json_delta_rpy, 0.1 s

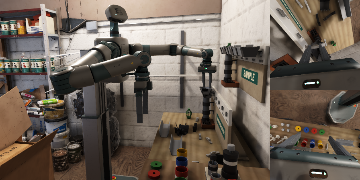R 339 -511 342, 0 0 -100, 0 100 0, 128. L 700 301 341, 4 14 -99, -93 36 1, 35. Base. Camera 522 -1449 640, -22 96 -18, 97 22 -3

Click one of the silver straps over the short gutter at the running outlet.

{"left": {"position": {"x": 1.0, "y": 21.4, "z": 2.3}, "rotation": {"roll": 0.2, "pitch": -0.3, "yaw": 3.9}, "grip": 0.19}}
